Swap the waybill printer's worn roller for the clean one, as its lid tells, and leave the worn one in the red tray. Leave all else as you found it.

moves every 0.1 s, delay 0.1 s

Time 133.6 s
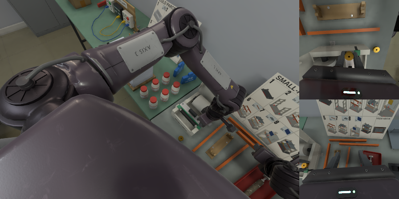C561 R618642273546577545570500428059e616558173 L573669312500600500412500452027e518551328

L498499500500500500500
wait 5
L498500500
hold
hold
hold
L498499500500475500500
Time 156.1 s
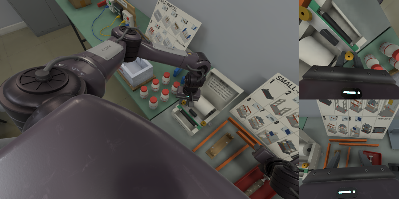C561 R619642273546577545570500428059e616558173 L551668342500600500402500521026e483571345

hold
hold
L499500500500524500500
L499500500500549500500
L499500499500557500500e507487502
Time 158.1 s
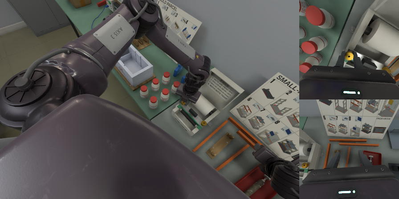C561 R619641273546577545570500428059e616558173 L551668342500600501578500437025e494549345

L498500498500557501500e501505499
L498500498500557500500e503501499
L498500498500558501500e504501498
L498500499500558501500e504502498
L498500499500558500500e503502499
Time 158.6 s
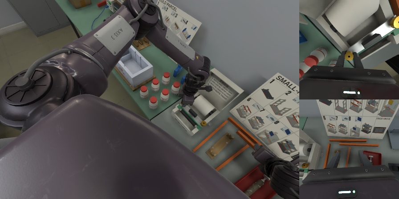C561 R619642273546577545570500428059e616559173 L551668342500600500478500402025e494550345

L498501499500554500513e502502499
L498501499500533501500
L498500499500511501500
hold
hold
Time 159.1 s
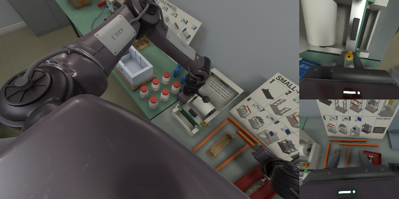C561 R619642273546577545570500428059e616558173 L551668342500600500424500435032e495549345

hold
hold
hold
L499500500500475499500
L499500500500451499500
L498500500500443500500
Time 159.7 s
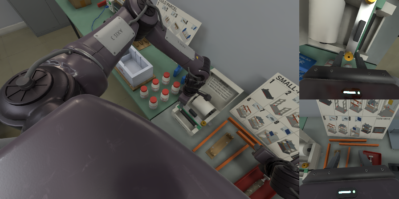C561 R619642273546577545570500428059e616558173 L551669342500600500445500417038e494551346

L499499500500442500500
L499499501500442500500
L499499500500442500500
L498499499501442500500
L499499500501443500500
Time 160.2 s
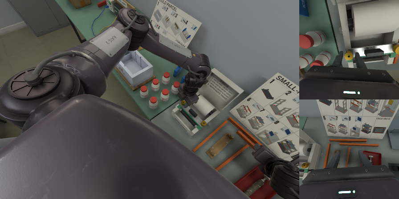C561 R619642273546577545570500428059e616558173 L551668342500600500550500414038e488560346

L499500500500443500500
L499500500500442500500
L499499499501442500500
L498499500501442500500e497511497
L498500500500442500500
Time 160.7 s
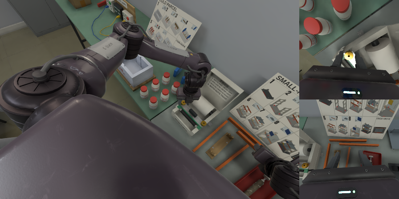C561 R619642273546577545570500428059e616558173 L551668342499600500600501496038e484568345

L499500500500443499500
L499499499500443500500
L499499499500442500500
L499499500501442500500e500509496
L499499500501442500500
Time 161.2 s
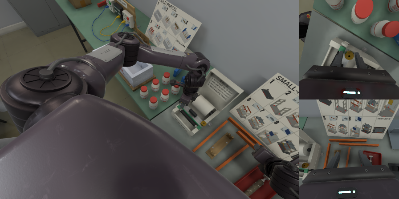C561 R619642273546577545570500428059e616558173 L551669342500600500537500593038e481575343

L499499499500442500500e502503498
L499500499500442500500e503498500
L499499500500442500500e502499500
L499499500500442499500
L499499500500442500500
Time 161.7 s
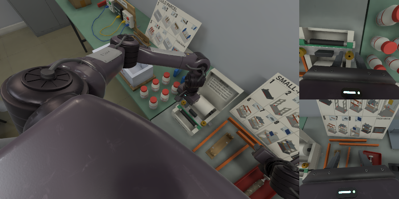C561 R619642273546577545570500428059e616558173 L551668342499600500433500574038e481577343

L498500500500447500462
L499500500501468500500
L498499500500489500500
L499499499
hold
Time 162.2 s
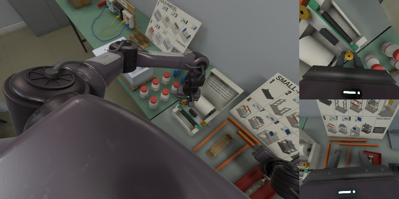C561 R619642273546577545570500428059e616558173 L551668342499600500402499521026e480581341

hold
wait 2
L499499499500504500500
L499499499500525500500e504492503
L499499499500547500500
L499499499500556500500
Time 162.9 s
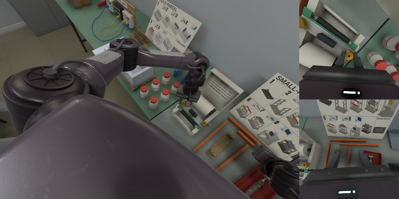C561 R619642273546577545570500428059e616558173 L551668342499600500411499546026e481580342

L499499499500557500500
L499499499500558500500
L499499499499558500500e506486504
L499499500499558500500
L499499500500558500500
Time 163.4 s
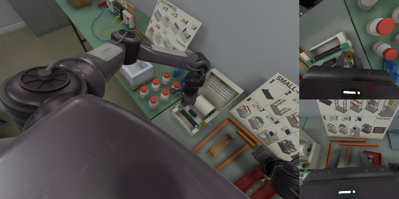C561 R619642273546577545570500428059e616559173 L551669342500600500502500600026e482574344

L499499500500558500500
L499499500500558500500
L499499500500557500500e510486502
L499499500500557500500
L499499500500558500500
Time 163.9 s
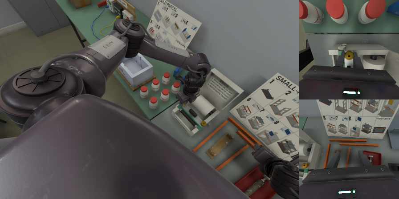C561 R619642273546577545570500428059e616558173 L551669342500600500590500543026e485567346

L499499500500558500500
L499499500500558500500e511484500
L499499500500558500500
L500499500500558500500
L500499500500558500500
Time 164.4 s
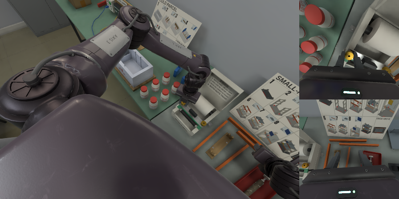C561 R619642273546576545570500428059e616558173 L551669342499600500578500437026e489559347

L500499500500557500500
L500500500500557499500e512484497
L500500500500558499500
L499500500500558500500e505496498
L499500500500558500500e501501499
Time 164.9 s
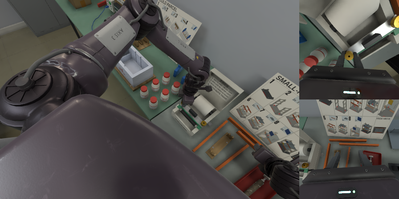C561 R619642273546577545570500428059e616558173 L551668342500600500478500403025e495550345

L499500500500554500513e501502499
L499499500500533500500
hold
L499499500500501500500
hold
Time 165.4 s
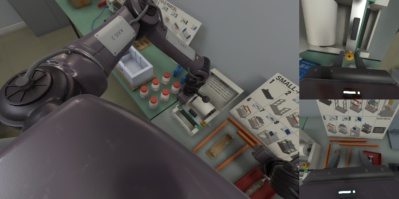C561 R619642273546577545570500428059e616559173 L551669342500600500425500434038e494550345

hold
hold
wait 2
L499500500500475500500
L499500500500451500500
L498500499500443500500
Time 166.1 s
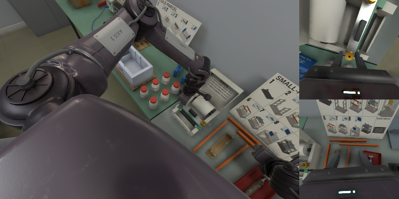C561 R619642273546577545570500428059e616558173 L551669342500600500445500417038e494551346

L498500500500442500500
L498500500500442500500
L499499499501443500500
L499499500501442500500
L499500500500442500500
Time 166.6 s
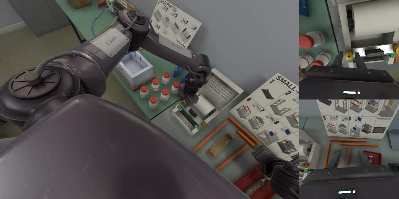C561 R619642273546577545570500428059e616558173 L551669342499600500540500408038e488561346

L499500499500443499500
L499499499501443499500
L498499500500442500500
L498499500500442500500e499511497
L499500499500442500500
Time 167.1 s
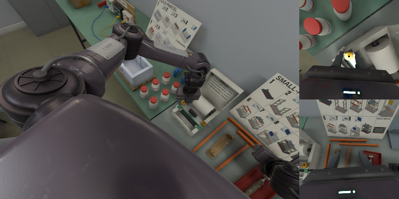C561 R619642273546577545570500428059e616558173 L551669342500600500600500507038e484569345

L500500499500442500500
L498500500500443500500
L499499499500443500500
L498499500500442500500
L499499500501442500500e501506497
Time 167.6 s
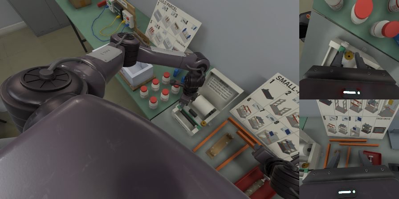C561 R619642273546577545570500428059e616558173 L551669342500600500538500593038e481576343

L499500500501442500500e503500499
L500499499500442500500e503498500
L499499499500442500500e502500499
L499499499500443500500
L499499499500443499500
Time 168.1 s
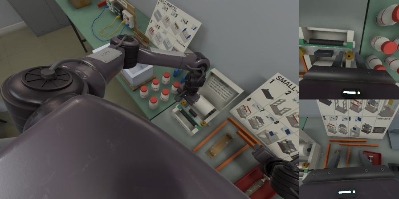C561 R619642273546577545570500428059e616559173 L551669342499600500433499574038e481577343

L498500500500446500462
L498500500500467500500
L498500499500489500500
L499499500
hold
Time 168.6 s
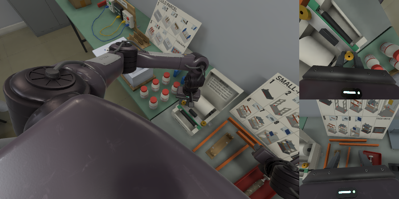C561 R619642273546577545570500428059e616559173 L551669342499600500402499520027e480582341

hold
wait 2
L499499500500504500500
L499499500500525500500e504492503
L499499500500547500500
L499499500500556500500
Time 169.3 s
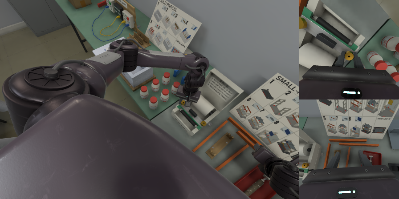C561 R619642273546576545570500428059e616559173 L551669342499600500411499546026e481580341

L499499500500558500500
L500499500500558500500
L500499500500558500500e506486505
L500499500499558500500
L500499500499558500500
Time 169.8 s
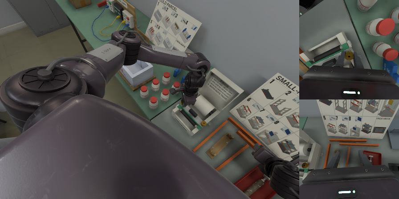C561 R619642273546576545570500428059e616558173 L551669342499600500502500600026e483574344

L500499500500557500500
L500499500500558500500
L499499500499558500500e508485502
L499499500499558500500
L499499500500558500500
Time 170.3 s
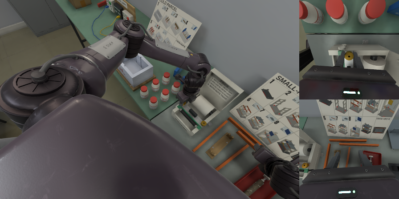C561 R619642273546576545570500428059e616559173 L551669342500600500591501542026e485567346

L499499500500558500500
L499499500500558500500e511485500
L499499500500558500500
L499499500500557500500
L499499500500557500500
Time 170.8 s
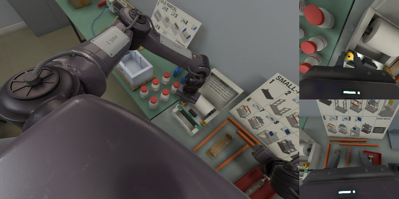C561 R619642273546577545570500428059e616559173 L551669342499600500578501437026e489559346

L499499500500558500500
L499499500500558500500e512484497
L499499500500558500500
L499499500499558500500e507491497
L499499500499558500500e502500499
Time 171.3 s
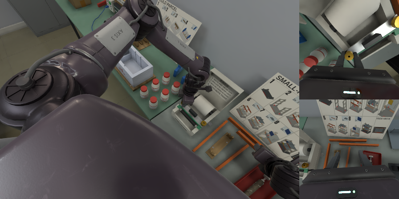C561 R619642273546577545570500428059e616558173 L551669342500600500489500401026e494551346

L499499500500553500512e500505500
L499499500500533500500
hold
hold
hold
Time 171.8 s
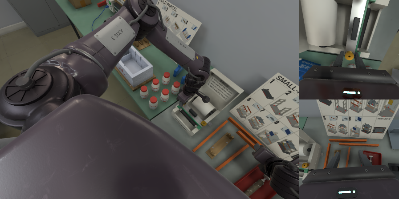C561 R619642273546577545570500428059e616558173 L551669342500600500424500435038e494550345

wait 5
L498500500
hold
hold
hold
L499499499500476500500
L499499499500451500500
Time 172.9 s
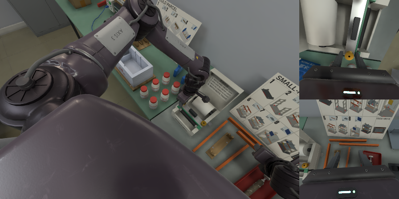C561 R619642273546577545570500428059e616558173 L551669342500600500425500434038e494550345

L498500500500443500500
L498500501500442500500
L498500500501442500500
L499499499501442500500
L499499499500442500500
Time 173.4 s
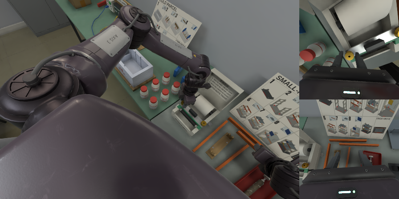C561 R619642273546577545570500428059e616558173 L551669342499600500519500402038e489559346

L499500500500443500500
L498500500501443500500
L499499500501442500500
L499499499500442499500e498512497
L499500499500442500500
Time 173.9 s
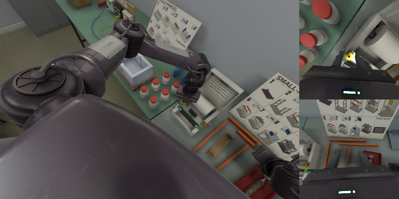C561 R619642273546577545570500428059e616558173 L551669342499600500597501474038e485568346

L498500500500442500500
L499499500501443500500
L499499500501443500500
L499500499500442500500
L498500499500442500500e499509496
